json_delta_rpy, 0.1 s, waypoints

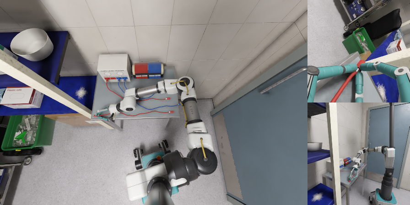R 506 296 25, 14 86 -50, 89 11 43, 7, tips 0 -10 199, 8 4 199, -8 6 199. Base. Camera 150 -20 944, 34 -10 -93, -28 -96 0

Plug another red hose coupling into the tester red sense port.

{"arm": {"position": {"x": -2.2, "y": -4.1, "z": 29.9}, "rotation": {"roll": -0.1, "pitch": 0.2, "yaw": -0.6}, "grip": 0.00, "thumb": {"thumb_x": 0.0, "thumb_y": 5.1, "thumb_z": -1.8}, "index": {"index_x": -7.8, "index_y": -4.4, "index_z": -3.1}, "middle": {"middle_x": 7.2, "middle_y": -5.8, "middle_z": -3.1}}, "base": {"forward": 0.1, "left": -0.5, "turn_left": 0.0}}
